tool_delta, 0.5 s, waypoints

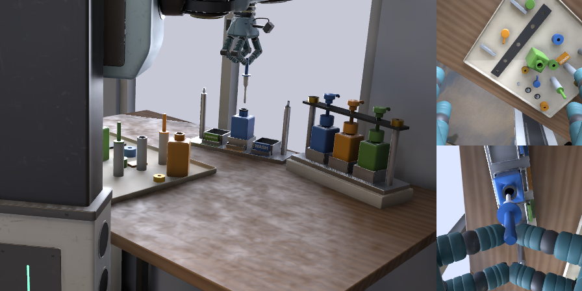R 75 251 1636, 0 100 0, -62 0 -79, 3, tips 19 -9 108, 19 11 108, -19 6 107, -19 -6 107. L -359 116 1524, 0 100 0, 100 0 -9, 112, tips 19 66 131, 19 -66 131, -19 -66 131, -19 66 131. Base. Camera 478, 2 28 96, 100 -6 0

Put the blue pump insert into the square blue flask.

R498501548498501500497t500504498i500492495m500495496r500505496 L500500500500500500500 B500500500
